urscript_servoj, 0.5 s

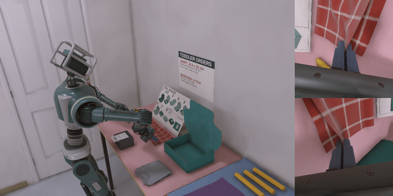R joints 79 23 -126 99 -160 61 25, 508 -107 38, 66 -1 -75, 75 -1 66, 2. L joints 47 50 -84 103 14 -50 -12, 507 205 37, 66 -9 -75, -75 0 -66, 2. Torso joints 473. Base. Camera -146 -1478 1055, 37 83 -41, 90 -44 -8
servoj([1.3758, 0.4087, -2.2022, 1.7241, -2.7854, 1.0611, 0.4332]) # right
rq_move(251) # right
servoj([0.8206, 0.8652, -1.4713, 1.8021, 0.2357, -0.8709, -0.2007]) # left
rq_move(251) # left
set_torso([0.473])
set_base([0.000, 0.000, 0.0000])

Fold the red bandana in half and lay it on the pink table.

servoj([1.3472, 0.4071, -2.2083, 1.7286, -2.8306, 1.0810, 0.4609]) # right
rq_move(254) # right
servoj([0.7838, 0.8688, -1.4691, 1.8067, 0.1709, -0.8627, -0.1653]) # left
rq_move(255) # left
set_base([0.000, 0.000, 0.0001])
